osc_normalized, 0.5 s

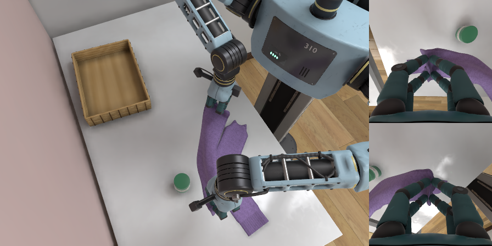R 329 -83 171, 0 0 -100, -97 -25 0, 0, tips 19 -7 132, 19 9 132, -19 4 131, -19 -12 131. L 551 117 170, 0 -1 -100, -33 -94 1, 0, tips 18 5 132, 19 -11 132, -19 -8 132, -19 8 132. Base. Camera 728 159 886, -34 -33 -88, -70 71 0

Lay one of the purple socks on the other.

[0.003, -0.001, -0.001, 0.000, 0.000, 0.000, 0.99, 0.000, 0.000, 0.000, 0.000, 0.000, 0.000, 0.000, 0.000, 0.000, 0.000, 0.000, 0.000, 0.003, -0.001, -0.002, 0.000, 0.000, 0.000, 1.00, 0.000, 0.000, 0.000, 0.000, 0.000, 0.000, 0.000, 0.000, 0.000, 0.000, 0.000, 0.000, -0.158, 0.027, 0.156]
